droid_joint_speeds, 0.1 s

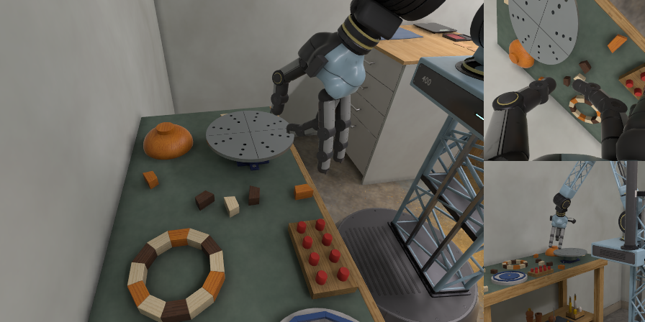R joints 2 16 31 135 -70 36 -43, 575 120 213, 44 -26 -86, -53 70 -48, 26, tips 0 -26 176, 30 125 157, 0 23 178, -30 125 157. Torso joints 554. Base. Camera 693 597 490, -4 -78 -63, -100 6 -1

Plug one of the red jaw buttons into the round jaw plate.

[0.15, 0.07, 0.20, -0.08, 0.37, -0.06, 0.83, 0.83, 0.000, 0.000, 0.000, 0.000, 0.000, 0.000, 0.000, 0.000, 0.000, 0.000, 0.000, 0.000, 0.001, 0.000, 0.000, 0.00]
